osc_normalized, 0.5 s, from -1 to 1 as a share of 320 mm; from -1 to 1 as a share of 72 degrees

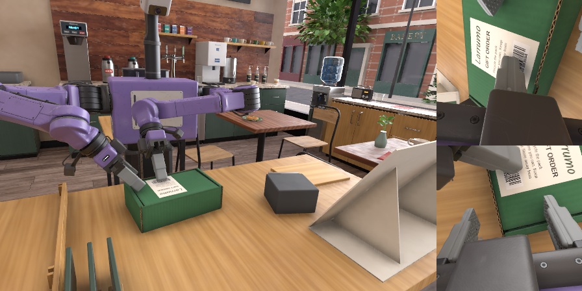R 462 -140 83, 2 65 -76, 100 6 7, 84. L 469 -69 83, 66 4 -75, -75 -4 -66, 0. Base. Camera 1132 -217 401, -85 41 -31, 42 91 5

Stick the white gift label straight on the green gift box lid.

[0.000, -0.010, 0.097, 0.000, 0.000, 0.000, -0.79, -0.005, 0.017, 0.121, 0.001, 0.026, -0.001, 0.99, 0.000, 0.000, 0.000]
